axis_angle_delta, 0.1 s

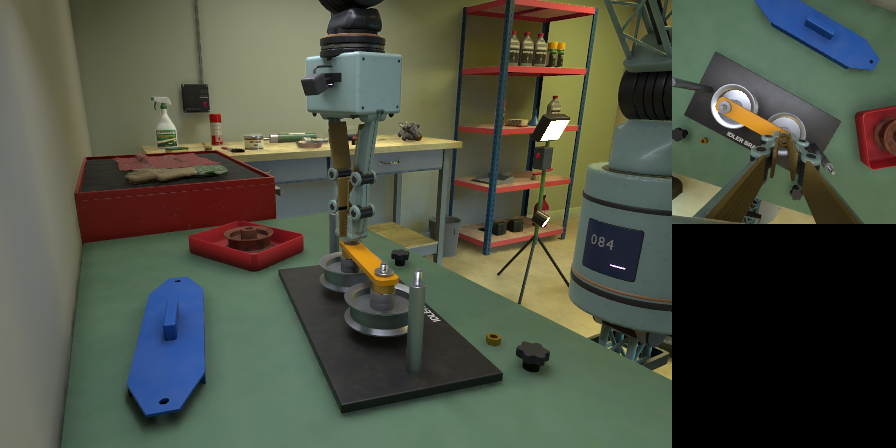R 802 -3 127, 0 0 -100, 18 -98 0, 15. Camera 1119 573 314, -43 -86 -28, -89 45 0

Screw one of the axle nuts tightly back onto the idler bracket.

position: 0.0 0.1 0.0; rotation: 0.11 -0.16 0.98 0.2; gripper: 2.6
